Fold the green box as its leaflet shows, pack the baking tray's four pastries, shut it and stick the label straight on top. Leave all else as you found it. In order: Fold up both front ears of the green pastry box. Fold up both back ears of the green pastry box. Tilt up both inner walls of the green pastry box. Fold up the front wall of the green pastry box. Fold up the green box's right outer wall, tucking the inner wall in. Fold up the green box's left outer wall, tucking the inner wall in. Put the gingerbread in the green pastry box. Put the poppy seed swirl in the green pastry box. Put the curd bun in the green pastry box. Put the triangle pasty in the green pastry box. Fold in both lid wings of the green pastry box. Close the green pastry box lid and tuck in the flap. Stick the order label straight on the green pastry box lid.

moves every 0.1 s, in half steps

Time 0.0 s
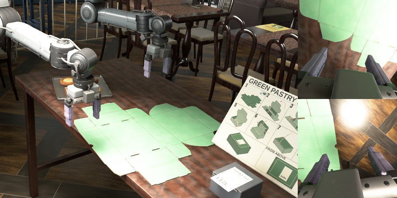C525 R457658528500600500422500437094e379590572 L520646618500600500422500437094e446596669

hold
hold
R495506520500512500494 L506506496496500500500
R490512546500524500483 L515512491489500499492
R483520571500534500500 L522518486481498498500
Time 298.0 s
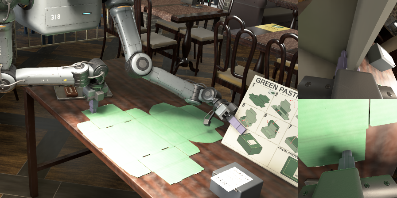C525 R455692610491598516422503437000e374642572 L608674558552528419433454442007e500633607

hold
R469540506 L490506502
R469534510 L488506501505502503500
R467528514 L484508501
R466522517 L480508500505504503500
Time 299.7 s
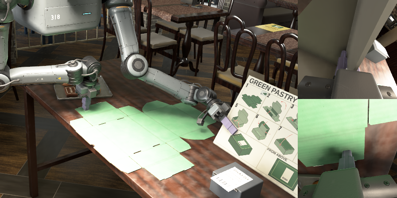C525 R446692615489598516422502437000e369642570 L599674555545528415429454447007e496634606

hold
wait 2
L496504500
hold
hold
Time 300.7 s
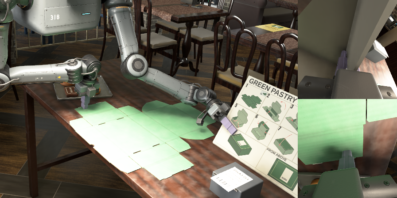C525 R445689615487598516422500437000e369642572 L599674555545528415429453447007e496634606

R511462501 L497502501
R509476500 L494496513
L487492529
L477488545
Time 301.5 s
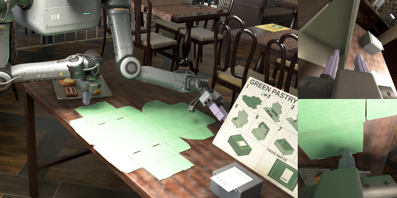C525 R446685615487598516422500437000e370641574 L590669572544531416429454446039e490639613

L481488533e484516539
L491494516e492508523
L498498504
hold
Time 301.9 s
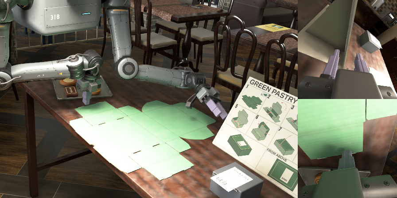C525 R446685615487598516422500437000e370641574 L588667575544531415429454447039e487641619

hold
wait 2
L502500501
L504498500
L505498498
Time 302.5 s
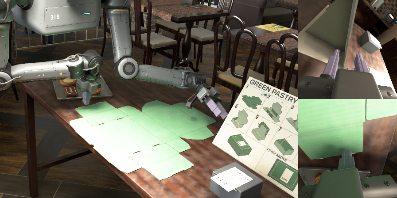C525 R446685615487598516422500437000e370642574 L589667575544531415429454447039e488641619

hold
L500500500
hold
hold
R500496500e499494506 L500496500
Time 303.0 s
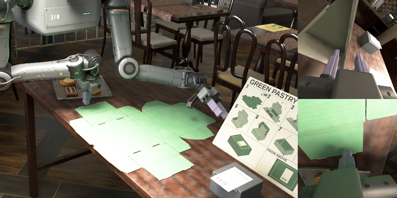C525 R446685615487598516422500437000e370642574 L589667575544531415429454447039e488641619

R500486500e499484506 L500486500e500486500
R500474500e499472502 L500474500e500472500
R500464500e500462500 L500464500e500462500
R500456500e500458500 L500454500e500458500
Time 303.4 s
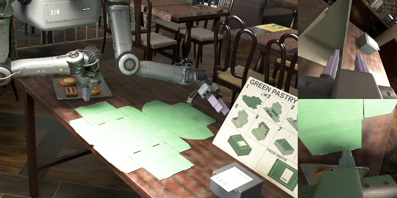C525 R446679615487598516422500437000e370636575 L589661575544531415429454447039e488635619

R500448500e501458503 L500446500e500458500
R500452500e501458503 L500452500e500460500
R500460500e500460500 L500460500e500460500
R500462500e500460500 L500462500e500460500
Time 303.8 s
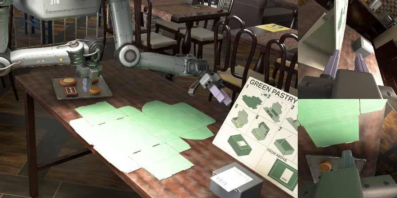C525 R446668615487598516422500437000e370626576 L589650575544531415429454447039e488626618

R500460500e500460500 L500460500e500460500
R500462500e500460500 L500462500e500460500
R500462500e500460500 L500462500e500460500
R500460500e500460500 L500462500e500460500
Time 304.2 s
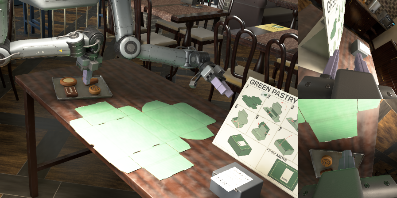C525 R446659615487598516422500437000e370617576 L589642575544531415429454447039e488617618

R500460500e500460500 L500460500e500460500
R500460500e500460500 L500458500e500460500
R500462500e501460498 L500462500e500460500
R500462500e501460498 L500462500e500460500
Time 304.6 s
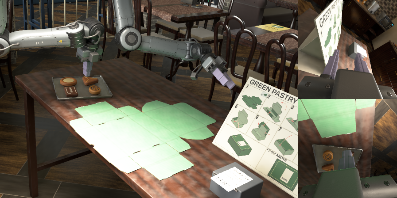C525 R446650615487598516422500437000e370608576 L589633575544531415429454447039e488608618

R500460500e500460500 L500460500e500460500
R500460500e500460500 L500460500e500460500
R500468500e499460497 L500468500e499460502
R500480500e500468496 L500480500e501466503
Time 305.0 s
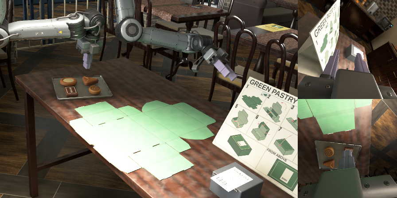C525 R446642615487598516422500437000e370599575 L589624575544531415429454447039e488599618

hold
hold
hold
hold
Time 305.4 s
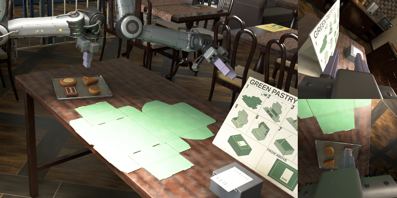C525 R446641615487598516422500437000e370598575 L589623575544531415429454447039e488597619

R500498500
hold
B500500505
B500500513
B500499524
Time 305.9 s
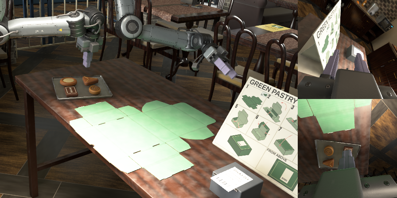C525 R446641616486598516424500436000e371598574 L590623578545531416430454445039e488597620

B501499534
B501499543
B501499551
B501498559
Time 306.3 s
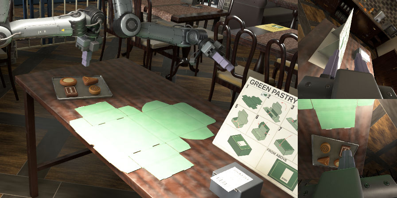C525 R444641618485598514432500426000e375598567 L592623600555531423438454437039e485597628

B502498565
B502498570
B502498574
B502498577
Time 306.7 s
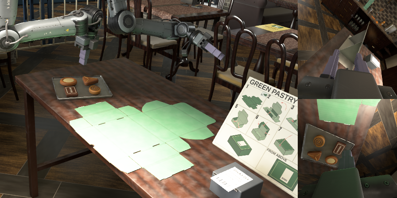C525 R441641622482598510450500413000e384598557 L588623635571531436453454425039e478597640

B502498578
B502498576
B502498574
B502498572
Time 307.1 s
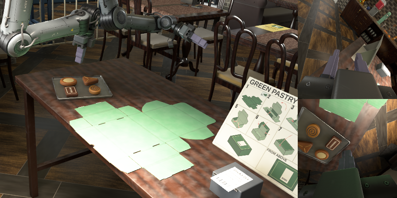C525 R436641625480598506472500404000e396598548 L576623673584531455472454416039e468597651

B502498567
B501499561
B501499554
B501499547
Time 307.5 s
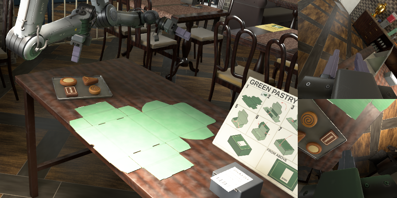C525 R431641626479598502491500400000e407598544 L560623701591531472489454412039e458597658

B501499538
B501499528
B501499518
B500500508
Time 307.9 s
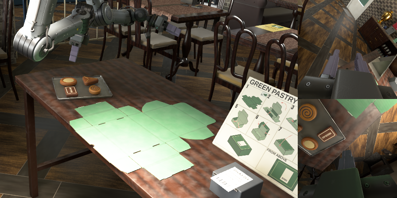C525 R429641627479598500500500400000e413598542 L550623713593531481497454411039e453597661

hold
hold
hold
R512506483500498500500 L484510482500498504500e472508485
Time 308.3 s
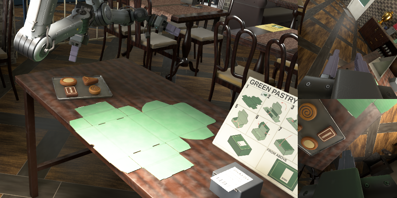C525 R429641627479598500500500400000e413598542 L550623713593531481497454411039e453597661

R523512464501494498500 L465520462501498512495e439516470
R534518441501490498500 L446532440501496518500e416518457
R542522433502490496500 L443532437500494520500e405514454
R526514457 L464520459e416508486
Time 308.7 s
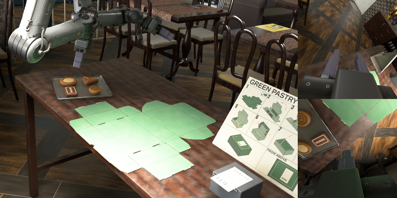C525 R437645616481598500507501400000e411597534 L540629702589542484506454411035e435601653

R508504486 L487506485e436506524
L500498504500500500500e447504544
R501500503 Le449502549
Le451498550
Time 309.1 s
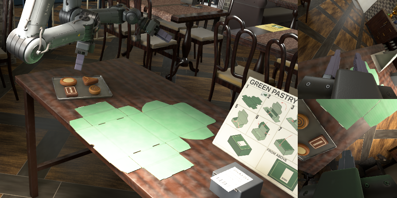C525 R438645614481598500507501400000e411596533 L538630700589543484507454411034e422601660

R509504484498496499500 L485508484500500504496e450496528
R530516454499492497500 L457524454500498513500e445494477
R544524428502490496500 L436536429499494522493
R549526417502488496500 L429540419500494524500
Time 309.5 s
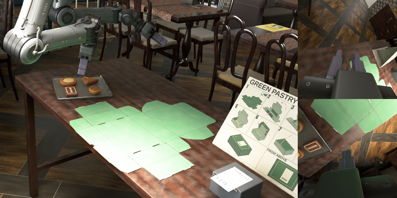C525 R443648605483598499512501401000e409595528 L530634691585552486513455412027e410600657

R551526422502488496500 L431538424501494522496e436476433
R551526427502488496500 L431538429501494522500e421470461
R550526424500488496500 L430538426501496522496e410466490
R549524421500488496500 L429538425501494522500e418464491
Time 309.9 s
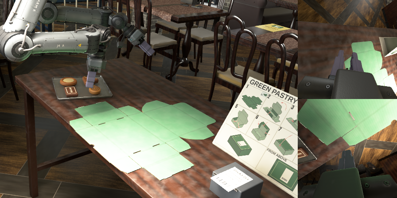C525 R455654587485599499521502402000e403592523 L514643674575566490524459412019e393594648

R551524422503488495500 L429538424500494524497e430462479
R551524422503488495500 L430538422500494524500e439462485
R550526424500488496500 L431536424501494522500e445464495
R551526427500488496500 L430536428501494522500e453466496
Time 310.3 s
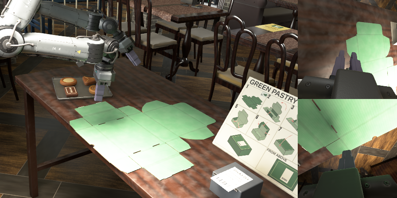C525 R466660570488599499531502405000e398590525 L498651657562578493535465413016e379585645

R552524425500488496500 L429536425501494522494e462470496
R551524422500488496500 L429536424501494522500e471478506
R551526422500488496500 L429538425500494524500e480482495
R550526424502488496500 L430536428500494524500e491488487
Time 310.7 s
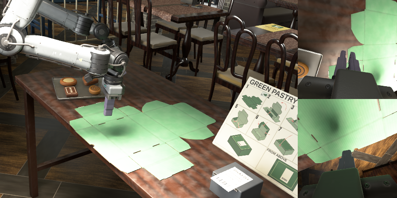C525 R477666553491600498540502408000e399591531 L482659641548588496545472415010e372580645

R551524422502488496500 L429536424500494524500e495494491
R550524424500488496500 L429536425501494522500e503500495
R551524422501488494500 L429536425503494523490e508506497
R552524420500488496500 L429536424500494524500e514514502
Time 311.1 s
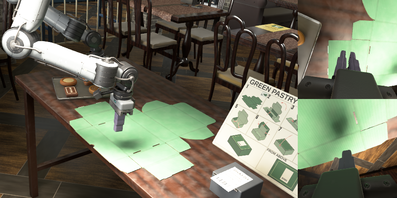C525 R488672535495600499548502412000e407595536 L466668624531595498553481417010e371579643

R551524422500488496500 L429534425500494524500e519516502
R550524424500488496500 L428534427500494524500e522516495
R548524423502488496500 L428534423500494524500e528520495
R550524424502488496500 L429534424500494524500e535526501
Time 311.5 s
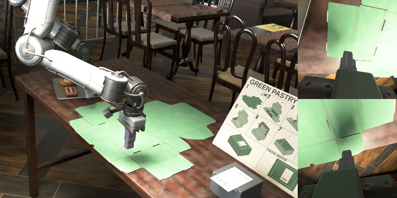C525 R499677518498600500556501417000e420599531 L449675606514599499559491420000e376583643

R546522433500490496500 L436532433501496522500e535522496
R535516448500492496500 L448524445501496518500e529518494
R520510465501494498500 L467514463499496511500e521514498
R508504486 L484508486
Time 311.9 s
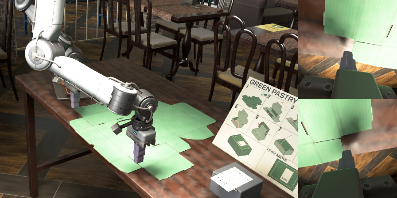C525 R507681506500600500562500421000e428599523 L438681594501600500562500422000e383587642

L496502498499500502500
hold
hold
L502500501
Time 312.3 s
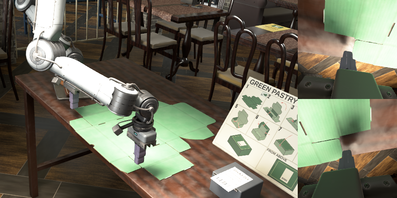C525 R507681506500600500562500421000e429599523 L437681594500600500562500422000e383587642

hold
L501500503
L502500501
hold
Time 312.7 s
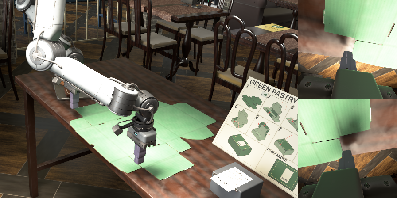C525 R507681506500600500562500421000e429599523 L438681594500600500562500422000e383587642

hold
hold
R499524502 L498522499
R497546501 L496546498
R496548498 L496548498e515510507
